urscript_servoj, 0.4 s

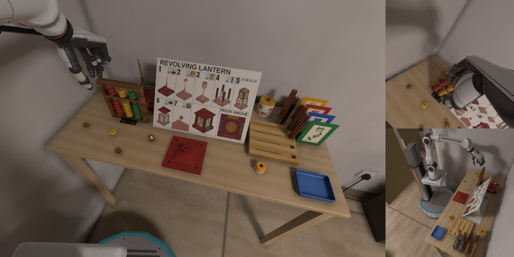R joints -4 -2 102 -13 49 -12, 634 58 266, 1 0 -100, 100 5 1, 48, tips 21 32 177, 34 101 178, 8 101 178, -14 57 93, -31 55 84. Torso joints 373. Camera 107 -293 622, 66 -1 -75, 2 -100 3
servoj([-0.0634, -0.0289, 1.7732, -0.2337, 0.8637, -0.2077])
rq_move(166)
set_thumb([0.021, 0.032, 0.177])
set_index([0.034, 0.101, 0.178])
set_middle([0.008, 0.101, 0.178])
set_ring([-0.014, 0.057, 0.093])
set_little([-0.031, 0.055, 0.084])
set_torso([0.373])

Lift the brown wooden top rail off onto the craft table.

servoj([-0.0231, 0.1311, 1.6326, -0.4268, 0.8703, 0.0764])
set_thumb([0.021, 0.033, 0.177])
set_index([0.034, 0.100, 0.178])
set_middle([0.009, 0.101, 0.178])
set_little([-0.030, 0.056, 0.084])
